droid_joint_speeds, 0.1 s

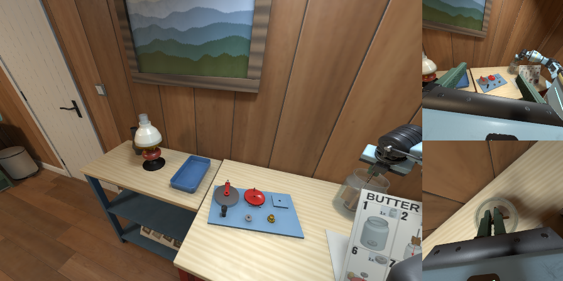R joints 118 92 -106 90 -119 74 67, 395 -722 1052, 24 -47 -85, -90 -44 -1, 7. L joints 61 59 0 131 -72 60 3, 366 202 1365, 45 -88 -14, -89 -46 2, 110. Torso joints 497. Base. Camera 128 -24 1446, 83 -23 -51, -27 -96 0

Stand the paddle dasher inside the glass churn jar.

[0.00, 0.01, 0.00, 0.02, -0.01, 0.01, 0.01, 1.00, -0.03, 0.01, 0.03, 0.01, 0.01, 0.00, -0.01, 0.00, 0.001, 0.000, 0.000, 0.00]
